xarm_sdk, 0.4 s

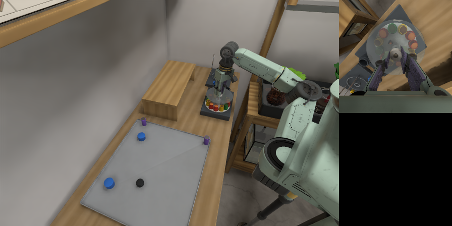R 619 -341 131, 0 0 -100, 33 94 0, 27. Base. Camera 295 427 762, 49 -51 -71, -74 -67 -3
arm.set_servo_cartesian([619.3, -341.2, 131.4, 180.0, -0.1, 160.5])
arm.set_gripper_position(192)
base.move(0.0, 0.0, 0.0)

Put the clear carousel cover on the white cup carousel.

arm.set_servo_cartesian([619.3, -341.1, 114.8, 180.0, -0.1, 160.5])
arm.set_gripper_position(0)
